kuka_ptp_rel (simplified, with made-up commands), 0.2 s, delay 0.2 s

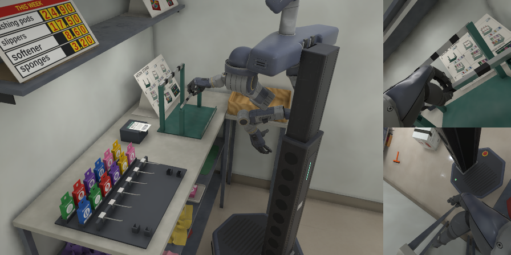R joints -18 -16 -14 89 -15 -109 -73, 147 -230 -22, -10 -90 -43, -49 42 -76, 96, tips 15 -12 123, 21 106 124, 4 106 125, -13 107 122, -28 104 102. L joints -78 56 71 56 -119 -53 79, 582 -76 185, 46 24 -85, -78 -35 -52, 7, tips 15 -36 124, 24 -58 125, 6 -58 125, -10 -43 56, -22 -42 51. Torso joints 673. Base. Camera -536 1167 944, 58 -64 -51, -74 -68 1

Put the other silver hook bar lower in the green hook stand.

L: PTP_REL {A1 0.41, A2 1.61, A3 1.64, A4 0.46, A5 1.96, A6 0.77, A7 -2.93}
L: GRIP(0.0)
